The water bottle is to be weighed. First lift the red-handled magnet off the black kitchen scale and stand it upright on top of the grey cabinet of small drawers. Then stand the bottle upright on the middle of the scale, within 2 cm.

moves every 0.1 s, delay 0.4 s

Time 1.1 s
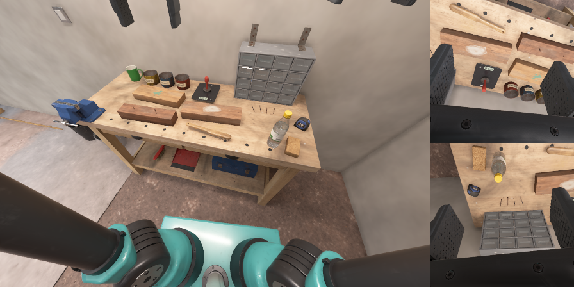C552 R560510329501600500401501511094 L464521344499600500401499512094

hold
R497502502500500501500 L504502504500498499500
R493504504500500503500 L510506511500496497500
R489507508500500506500 L516510520500493494500
R484509510499501508500 L522514528500489491500
R479512514499501510500 L528519537500485489500
R474514517499501513500 L533523544499482486500
R470515519498502515500 L533526549499480485500
R466516520497503516500 L531526551498479485500
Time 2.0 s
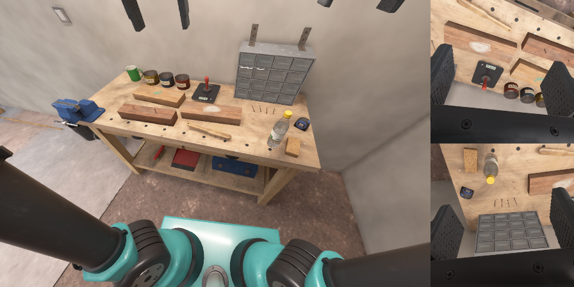C552 R557513332494600500401494511094 L470524350506600500400506503094

R465517521497504516500 L529526550498479485500
R465517523496505516500 L528528553497477484500
R464516522496505516500 L524529553496477484500
R465516523495506516500 L520530554496477484500
R465516523494507516500 L517530554496476483500
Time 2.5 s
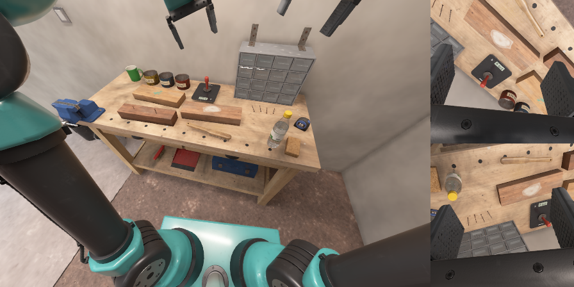C552 R541521342469595497406470516094 L487537375531595504410530468094

R466516524494507516500 L514531554495476484500
R467516524493507516500 L510532554494475484500
R468517525492508515500 L506533553494475484500
R469517525492509514500 L501533552494476483500
R470518527491510514500 L498535553494475483500
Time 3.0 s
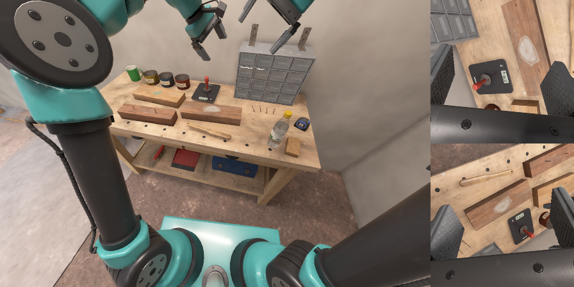C552 R521530355442581494421446530094 L499554404554583515445548431094

R471519527490510514500 L494536552494475484500
R474520528490510513500 L491536550493476484500
R475522529489510513500 L486539549493475483500
R477522527489510512500 L483539546494475483500
R479522527489510511500 L480540544494476484500
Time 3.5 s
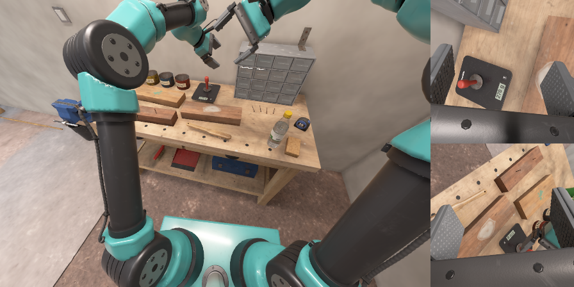C552 R504540369421561494445434551094 L500573433565568534498547412094

R482522525490510509500 L476541542494476484500
R485520522491509508500 L474540538494477484500
R488518519492508507500 L474539533494478485500
R490517517493507506500 L475536528495481487500
R492514514494505505500 L478530522497484490500
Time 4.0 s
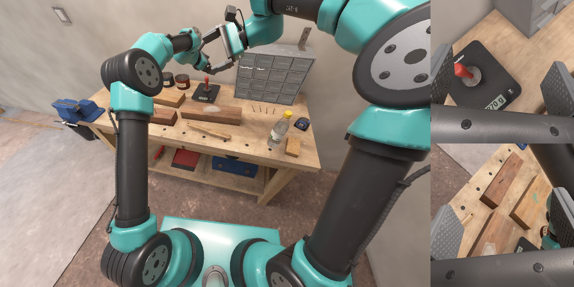C552 R491552384409541500472437572094 L492594459563553556550527418094

R493512511495504503500 L483522516498488492500
R496508508496504502500 L488516510498491494500
R497506505 L492510506499494497500
R499503502499501501500
hold
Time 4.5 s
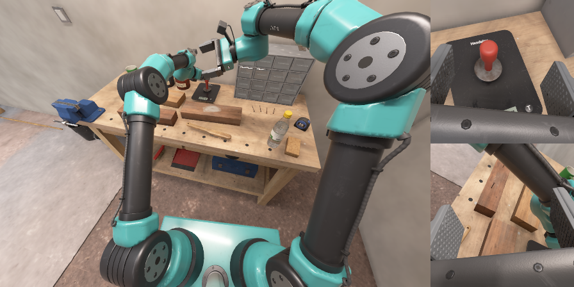C552 R485561393405531507489445583094 L479614474552545573580504440094

hold
L500501501500500500468
L504506505
L508513509
L512518514
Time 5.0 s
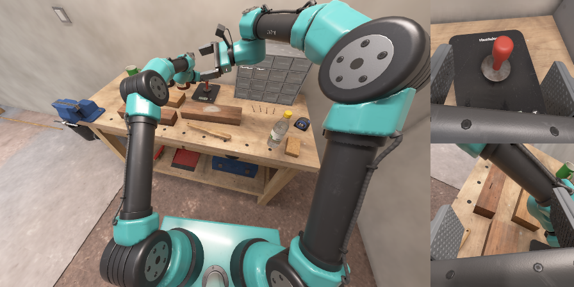C552 R484563395405529509492448585094 L476617477549544576584500446094

L514520518
L515519518
L512515516
L508510513
L505506508
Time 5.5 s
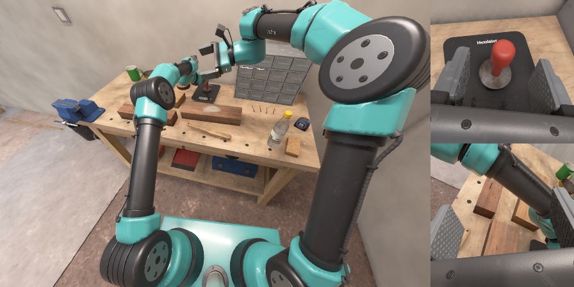C552 R484563395405529509492448585094 L480623482549544575584500446062

L503503504
hold
hold
hold
L500500500500500500460
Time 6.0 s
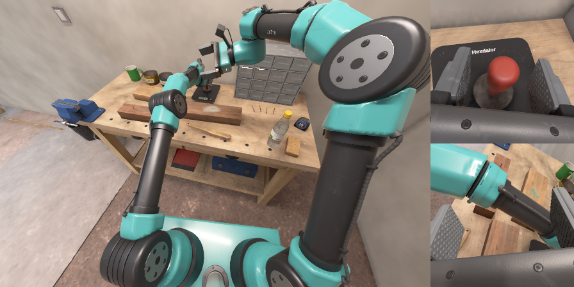C552 R484563395405529509492448585094 L485630488549544576584500446062

L500500500500500500460
L500500500500500500460
L500500500500500500460
L500500500500500500460
L500500500500500500466
hold
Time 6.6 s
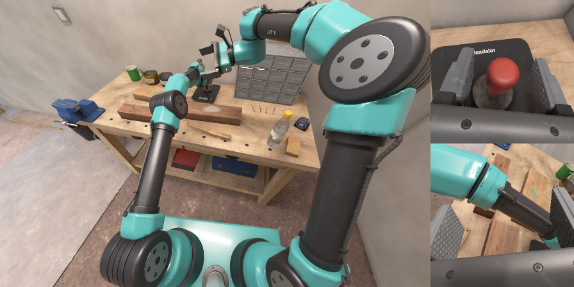C552 R484563395405529509492448585094 L485630489549544576584500446052

hold
L500495500
L500485500
L500474500
L500469500
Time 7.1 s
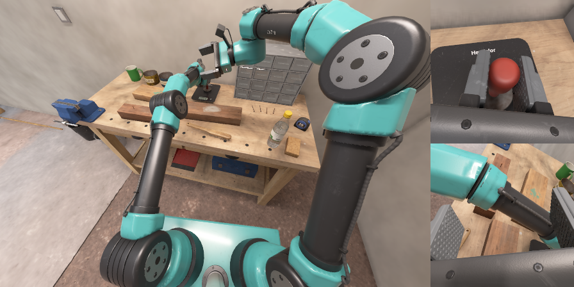C552 R484563395405529509492448585094 L485630489548544576584500446027

L499469499
L499475497500501500500
L499484497
L500493499
hold
